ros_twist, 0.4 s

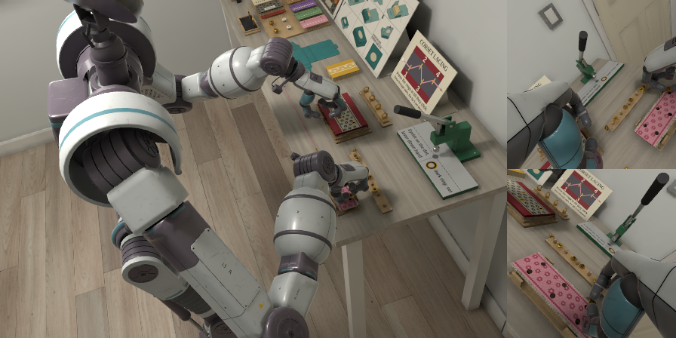R 530 -62 41, 3 -1 -100, 97 26 2, 1, tips 25 42 133, 27 71 136, 8 55 83. L 540 167 157, 1 -1 -100, -94 35 -1, 11, tips 25 -36 133, 26 -80 135, 8 -54 93. Base. Camera 189 -1028 1293, 6 69 -72, 95 -26 -17

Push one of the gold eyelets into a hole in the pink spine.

right_twist: {linear: {x: -0.001, y: -0.001, z: -0.003}, angular: {x: 0.00, y: 0.00, z: 0.00}}
right_gripper: {position: 0.000}
right_thumb: {thumb_x: -0.001, thumb_y: -0.002, thumb_z: 0.002}
right_index: {index_x: 0.000, index_y: 0.000, index_z: 0.000}
right_middle: {middle_x: 0.000, middle_y: 0.000, middle_z: 0.003}
left_twist: {linear: {x: 0.000, y: 0.000, z: 0.000}, angular: {x: 0.00, y: 0.00, z: 0.00}}
left_gripper: {position: 0.011}
left_thumb: {thumb_x: 0.000, thumb_y: 0.000, thumb_z: 0.000}
left_index: {index_x: 0.000, index_y: 0.000, index_z: 0.000}
left_middle: {middle_x: 0.000, middle_y: 0.000, middle_z: 0.000}
cmd_vel: {linear: {x: 0.000, y: 0.000}, angular: {z: 0.000}}
